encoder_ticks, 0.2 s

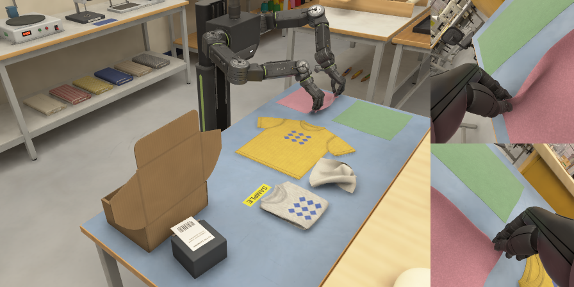R joints 83 33 -90 93 49 -69 68, 613 -100 40, 1 0 -100, 100 0 1, 0, tips 12 40 104, 19 44 106, 3 44 106, -11 38 103, -23 40 92. L joints 103 30 -123 94 58 -50 82, 612 124 21, 1 0 -100, -100 0 -1, 0, tips 12 -33 105, 19 -43 106, 4 -43 106, -10 -38 102, -23 -40 92. Torso joints 617. Base. Camera 1294 -1592 882, -56 63 -55, 76 64 -4
2987,2418,1022,3103,2602,1259,2823,0,12,40,104,19,44,106,3,44,106,-11,38,103,-23,40,92,3223,2387,645,3113,2706,1482,2986,0,12,-33,105,19,-43,106,4,-43,106,-10,-38,102,-23,-40,92,617,0,0,2048

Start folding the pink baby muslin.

2989,2431,1023,3138,2583,1250,2845,0,20,78,77,15,19,92,4,31,99,-10,38,103,-23,40,92,3247,2408,651,3160,2692,1460,3002,0,14,-51,98,17,-33,102,4,-38,103,-10,-38,102,-23,-40,92,617,0,0,2048
